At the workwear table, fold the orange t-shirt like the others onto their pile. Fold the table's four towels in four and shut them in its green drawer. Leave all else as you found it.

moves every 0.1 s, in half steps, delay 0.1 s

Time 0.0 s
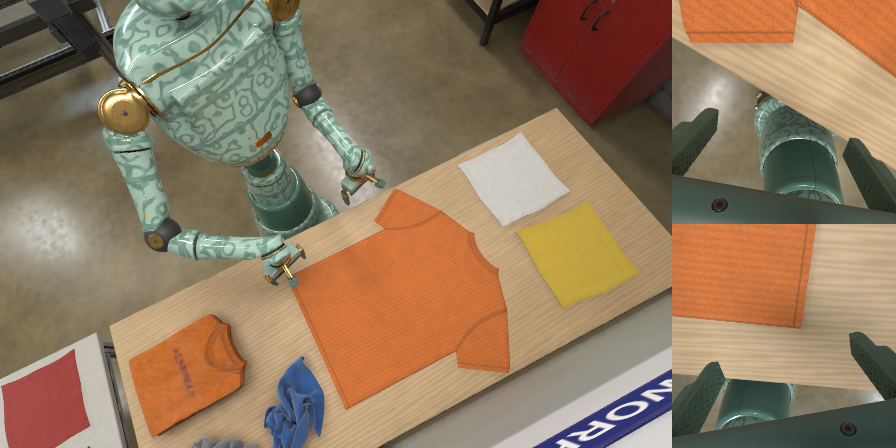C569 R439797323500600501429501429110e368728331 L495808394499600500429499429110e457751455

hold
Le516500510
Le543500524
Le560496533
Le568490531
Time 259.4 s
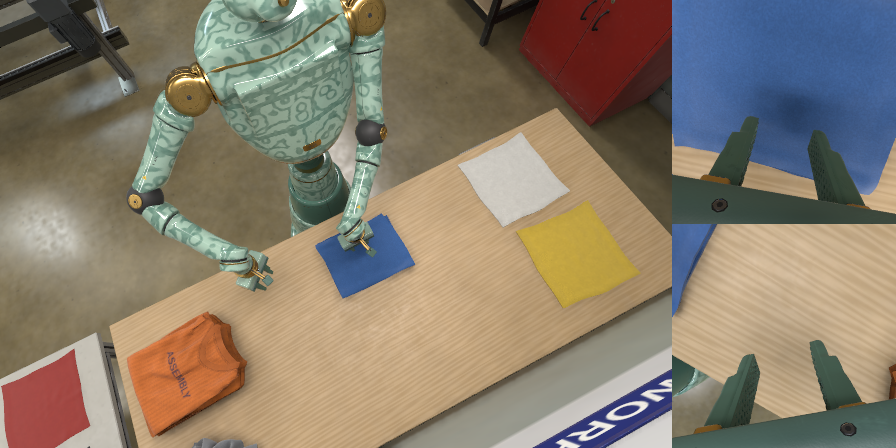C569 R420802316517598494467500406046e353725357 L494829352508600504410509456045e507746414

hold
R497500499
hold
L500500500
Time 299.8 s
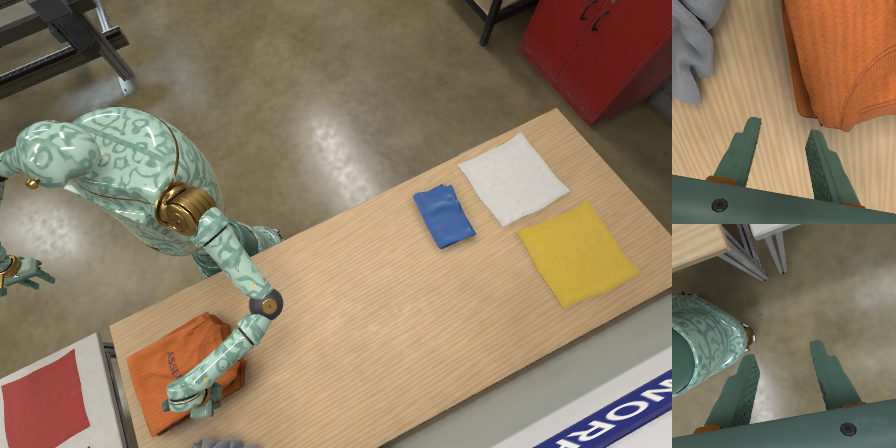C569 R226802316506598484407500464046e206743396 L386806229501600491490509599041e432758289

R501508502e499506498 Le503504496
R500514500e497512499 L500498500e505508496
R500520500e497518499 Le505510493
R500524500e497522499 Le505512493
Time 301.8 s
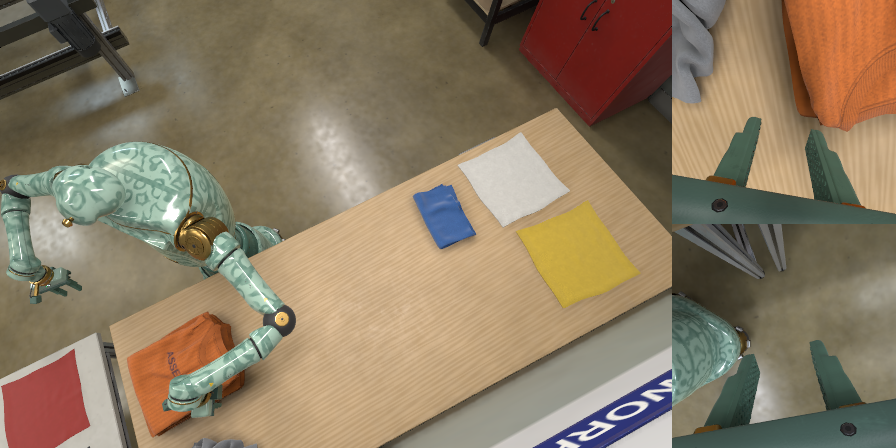C569 R226835316506598483407500464046e202773394 L386806229501600491490509599041e438773279

hold
hold
hold
L500500500
hold
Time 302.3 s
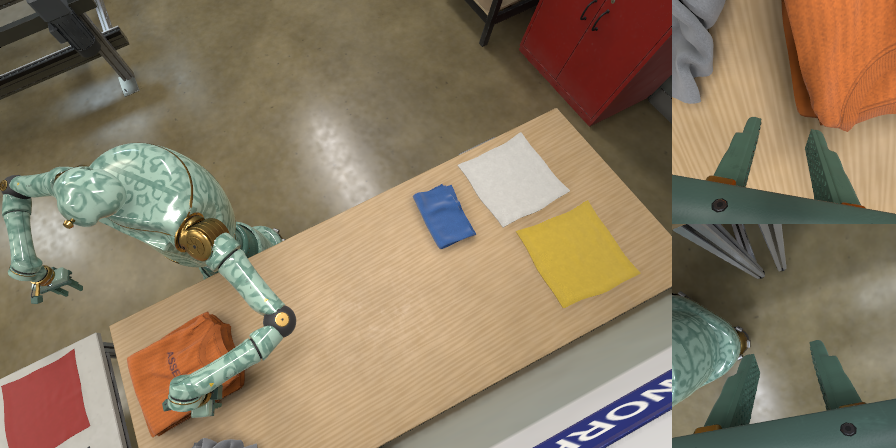C569 R226836316506598484407500464046e202773394 L386806229501600491490509599041e438773279

hold
L504498498501490502500
L507496492500476504503
L510496489500468504500
L510496489500464504500
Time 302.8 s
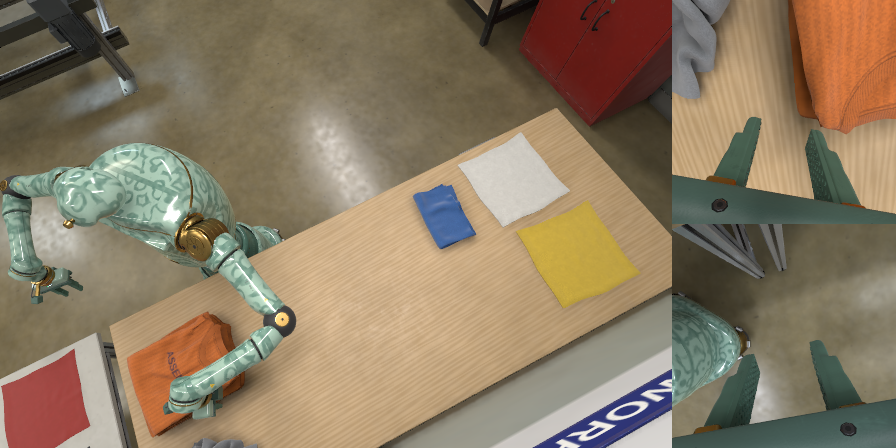C569 R227836316506598484407500464046e202773394 L387806227500600491479509597044e439772279

L510496489498464505500
L510496489498466505500
L511496490499466507500
L511494490499466507503
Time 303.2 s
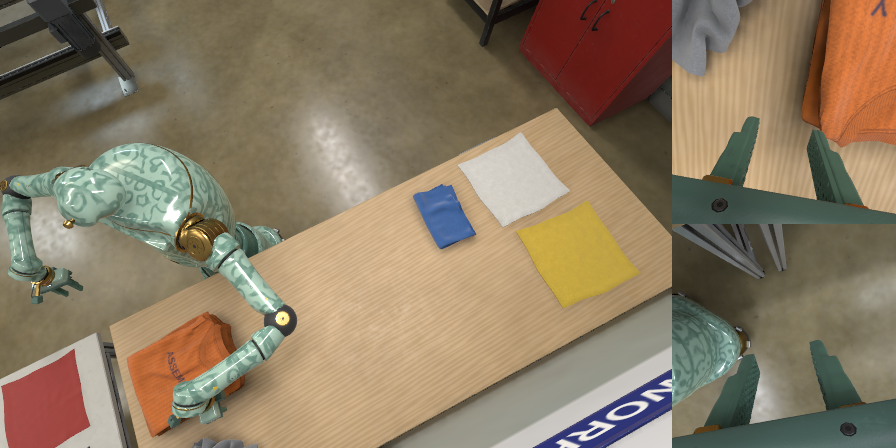C569 R227836316506598484407500464046e202773394 L389805225498600491453507588044e440770280

L510494489500466504500
L510496489500466504500
R500500500 L510496489499466507500
L510494489499466507500e504502503
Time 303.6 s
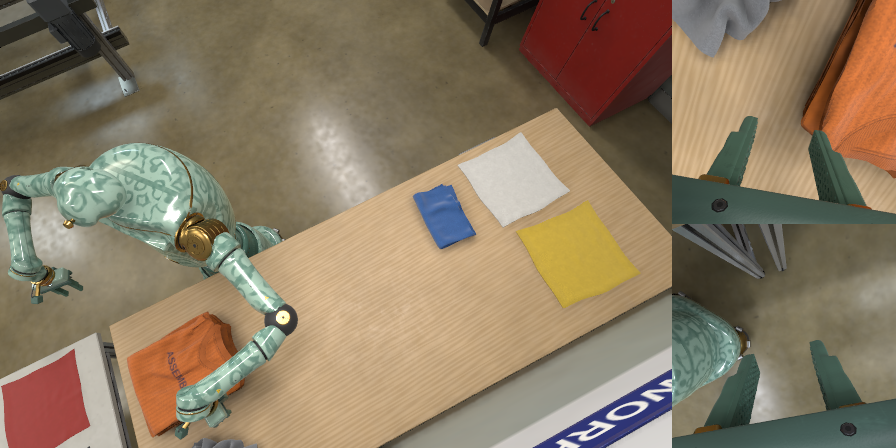C569 R226836316506598484407500464046e202773394 L392804222497599490432505573047e441769280

L510494489498466505500
L510496489500466504504
L512494488500466504500
L510496489498468505500
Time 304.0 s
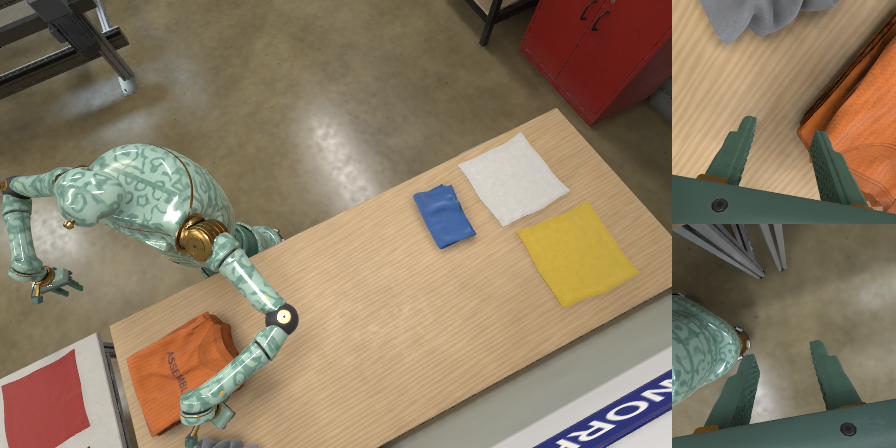C569 R227836316506598484407500464046e202773394 L394803220495599489415502553051e441768280

L507498492498478505500
L504498498499490503500
hold
hold
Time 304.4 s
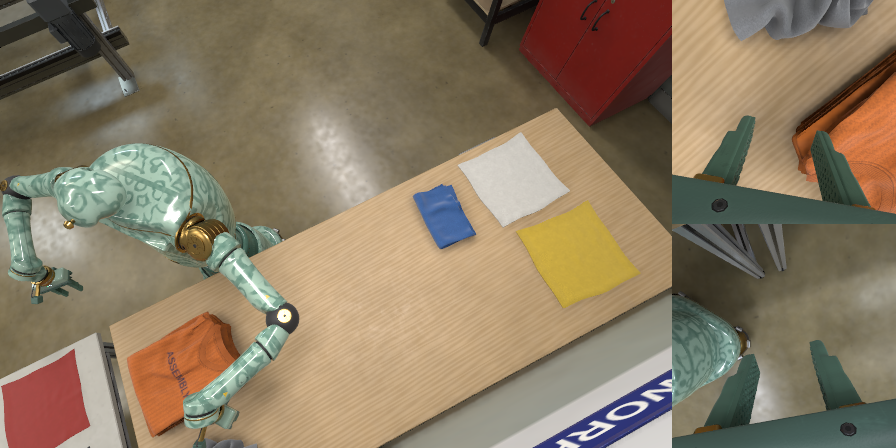C569 R227836316506598484407500464046e202773394 L395803218494599487409500540051e441768280

L504508489500488500500
L507518479498474501497
L508522474496468502500
L508520476496466500500
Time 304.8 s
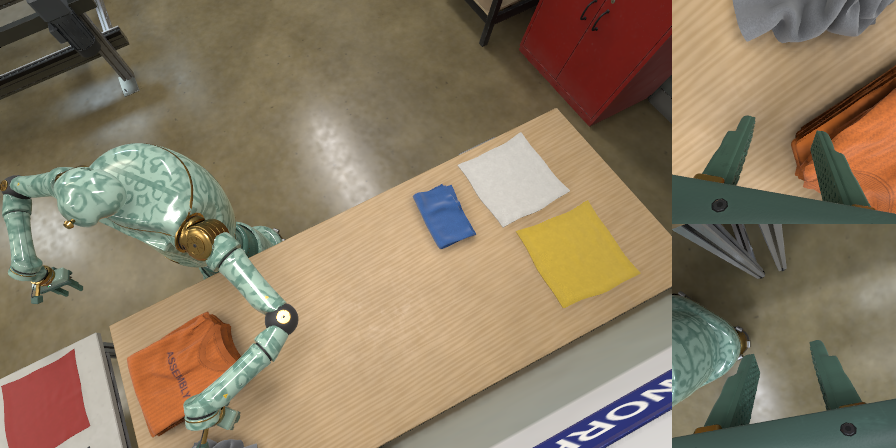C569 R227836316506598484407500464046e202773394 L396806215495599486404500529048e440769279

L508520476496466500500
L508520476496468502500
L508520476496468502500
L508520476496468502497
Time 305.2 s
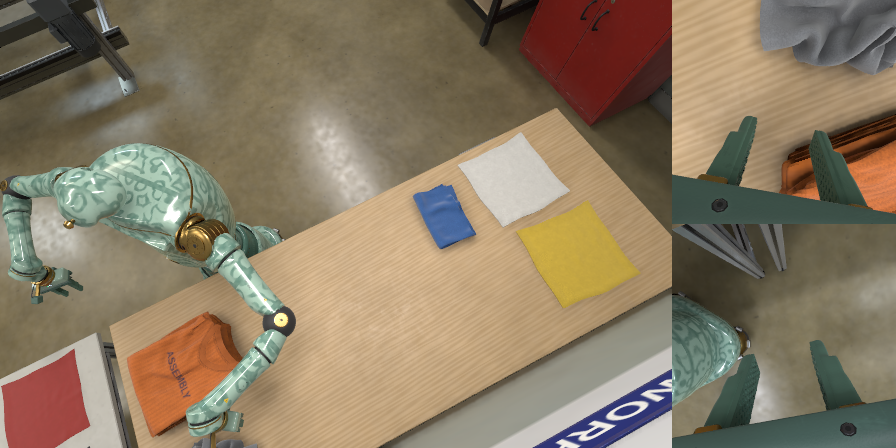C569 R227836316506598484407500464046e202773394 L398810210499599483400499504048e438771278

L508518476496468502500
L508518476496468500500
L510520475496468500500
L508520476496468502500
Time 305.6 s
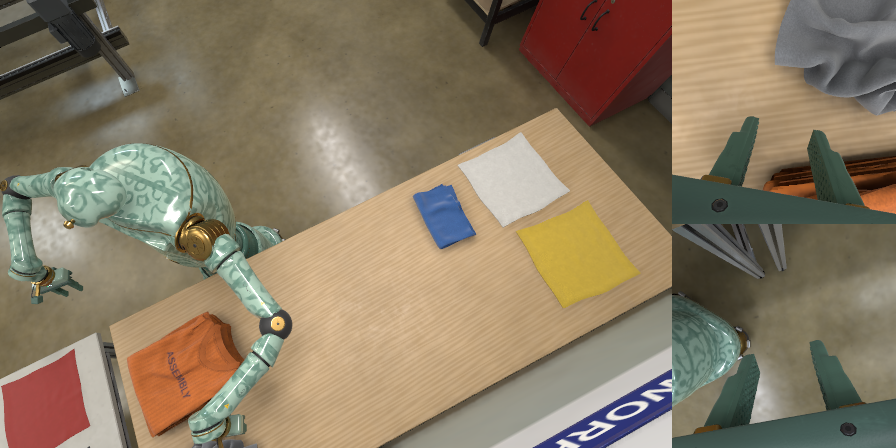C569 R227836316506598484407500464046e202773394 L400815204503598481402499479045e434773276

L508520476496468502500
L508520476496468500497
L507524477496466500500
L507528479496464500500
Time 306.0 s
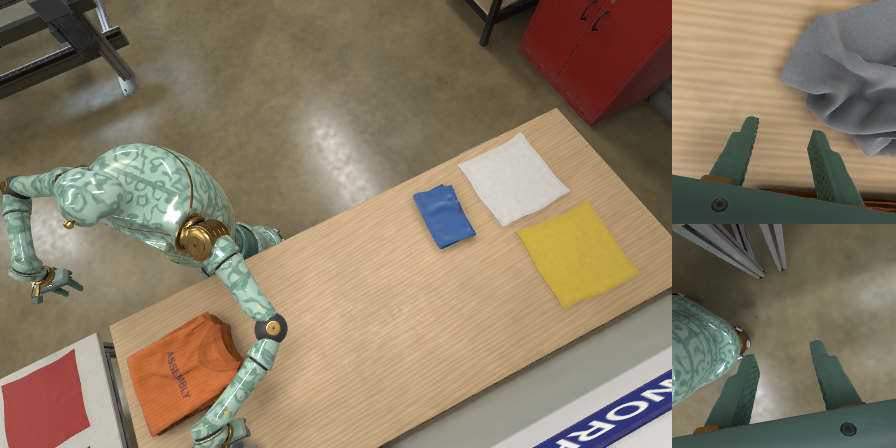C569 R227836316506598484407500464046e202773394 L401820199506598480410497456042e430775273

L506530480495464498500
L506530480495464498500
L506530480496464500500
L506530480496464500500
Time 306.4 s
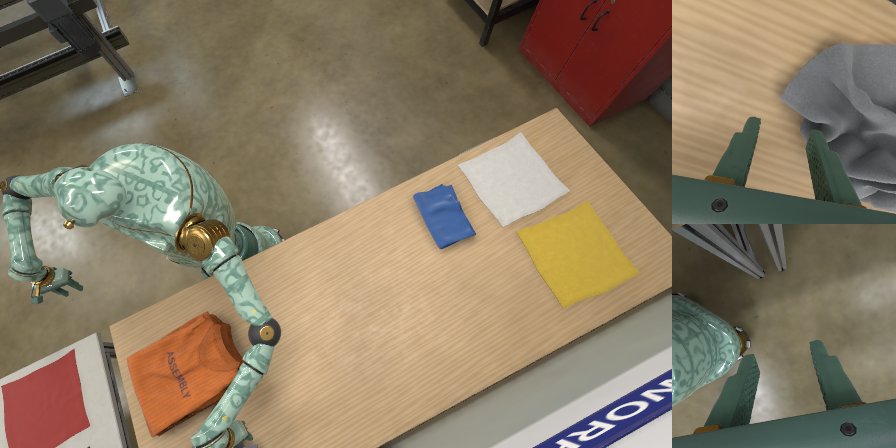C569 R227836316506598484407500464046e202773394 L403827194513597481426496433042e424778271

L506530480495466498500
L506530480495464498500
L506530480496464500500
L504528480496466500500
